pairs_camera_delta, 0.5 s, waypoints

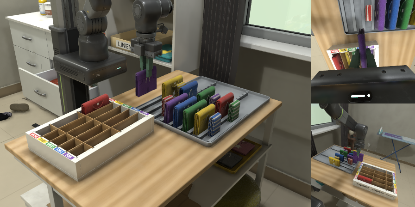R -34 -113 1163, -1 89 46, 76 30 -58, 15. Base. Camera 638, 1 -89 -45

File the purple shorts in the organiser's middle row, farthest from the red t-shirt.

position x=-105 y=+74 z=-146 rotation rx=-0.4 ry=-1.3 rz=-0.7 grip=-5 | base forward=+0 left=+0 turn_left=+0.0
